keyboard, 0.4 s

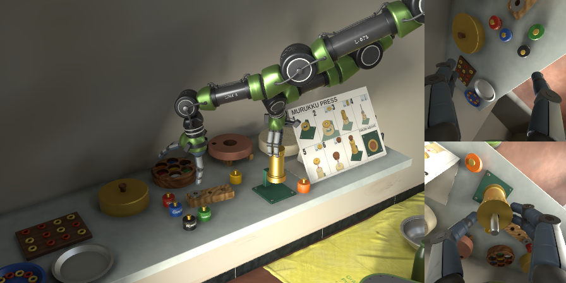R 198 870 1642, -1 100 -2, -35 -2 -94, 54, tips 0 -37 145, 12 33 146, -12 33 146. L -134 821 1447, -42 88 23, 77 48 -42, 126, tips 0 75 145, 12 -74 147, -12 -74 147. Base. Camera 1061, -2 45 89, 100 4 0

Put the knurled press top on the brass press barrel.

R> r3 w1 k5 q35 z16 thumb 0 -7 0 index 0 8 0 middle 0 7 0
